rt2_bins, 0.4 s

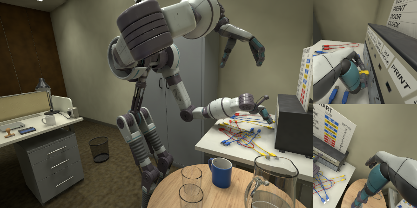R 597 -37 1235, 2 0 -100, 100 0 2, 119, tips 21 -14 152, 30 130 154, 6 130 154. L 740 376 840, 63 10 -77, 16 -99 0, 0, tips 21 -44 132, 27 -73 136, 9 -56 79. Base. Camera 717 -814 1251, -59 77 -24, 80 59 -7

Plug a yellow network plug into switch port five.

0 128 128 128 128 128 128 0 128 128 128 128 128 128 128 128 128 133 127 128 128 128 129 255 128 128 128 128 128 128 128 128 128 128 128 128
